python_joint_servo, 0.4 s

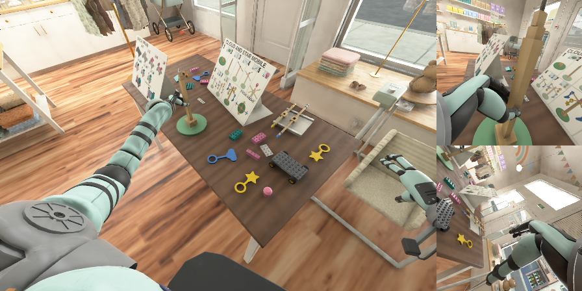R joints 12 47 -10 129 38 -51 19, 505 -233 227, 63 1 -77, 65 54 54, 81, tips 13 -10 103, 18 89 104, 3 90 105. L joints 30 39 5 68 32 -41 93, 662 495 149, 74 -36 -57, -44 -90 0, 18, tips 11 -23 104, 16 -53 105, 3 -53 105. Torso joints 239. Base. Head 26 43. Camera 136 38 639, 55 32 -77, 44 -90 -6
right.servo_j([0.205, 0.812, -0.168, 2.243, 0.662, -0.894, 0.333])
right.gripper.move(0.081)
right.move_thumb(0.013, -0.010, 0.103)
right.move_index(0.018, 0.089, 0.104)
right.move_middle(0.003, 0.090, 0.105)
left.servo_j([0.526, 0.682, 0.081, 1.194, 0.562, -0.707, 1.619])
left.gripper.move(0.018)
left.move_thumb(0.011, -0.023, 0.104)
left.move_index(0.016, -0.053, 0.105)
left.move_middle(0.003, -0.053, 0.105)
torso.move(0.239)
base.move(0.000, 0.000, 0.000)
head.move(0.458, 0.758)

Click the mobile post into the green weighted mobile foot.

right.servo_j([0.207, 0.810, -0.170, 2.240, 0.661, -0.893, 0.332])
left.servo_j([0.528, 0.684, 0.079, 1.192, 0.569, -0.708, 1.617])
left.gripper.move(0.025)
left.move_thumb(0.012, -0.019, 0.104)
left.move_index(0.015, -0.058, 0.105)
left.move_middle(0.003, -0.059, 0.105)
